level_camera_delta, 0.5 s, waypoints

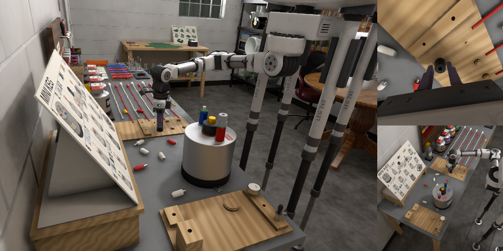R -94 473 989, 0 100 -1, 5 1 100, 33. Base. Camera 518, 3 43 90, 100 -7 0

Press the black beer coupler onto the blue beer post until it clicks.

R500511500500500500482 B500500500
